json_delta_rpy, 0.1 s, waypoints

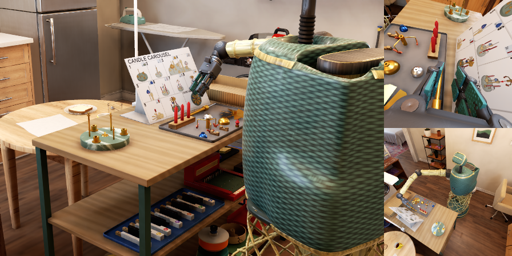R 872 -286 114, -10 71 -70, 99 11 -3, 30. Base. Camera -852 1111 708, 74 -59 -33, -62 -79 2

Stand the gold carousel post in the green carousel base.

{"arm": {"position": {"x": -0.9, "y": -0.1, "z": -19.9}, "rotation": {"roll": -0.6, "pitch": -1.6, "yaw": 7.4}}}
